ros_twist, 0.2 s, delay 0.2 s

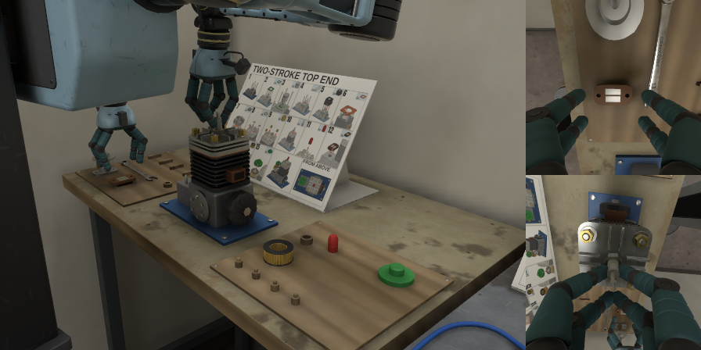R 370 65 205, 0 9 -100, -100 10 1, 6, tips 18 -11 130, 19 11 131, -19 4 130, -19 -4 130. L 360 360 62, 0 0 -100, 98 -21 0, 64, tips 18 40 131, 19 -40 131, -19 -40 131, -19 40 131. Base. Camera -278 -561 412, 74 57 -34, 61 -79 0

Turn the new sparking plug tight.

right_twist: {linear: {x: 0.000, y: 0.000, z: 0.000}, angular: {x: 0.00, y: 0.00, z: 0.00}}
right_gripper: {position: 0.000}
right_thumb: {thumb_x: 0.000, thumb_y: 0.000, thumb_z: 0.000}
right_index: {index_x: 0.000, index_y: 0.000, index_z: 0.000}
right_middle: {middle_x: 0.000, middle_y: 0.000, middle_z: 0.000}
right_ring: {ring_x: 0.000, ring_y: 0.000, ring_z: 0.000}
left_twist: {linear: {x: 0.000, y: 0.000, z: 0.000}, angular: {x: 0.00, y: 0.00, z: 0.00}}
left_gripper: {position: 0.064}
left_thumb: {thumb_x: 0.000, thumb_y: 0.000, thumb_z: 0.000}
left_index: {index_x: 0.000, index_y: 0.000, index_z: 0.000}
left_middle: {middle_x: 0.000, middle_y: 0.000, middle_z: 0.000}
left_ring: {ring_x: 0.000, ring_y: 0.000, ring_z: 0.000}
cmd_vel: {linear: {x: 0.000, y: 0.000}, angular: {z: 0.00}}
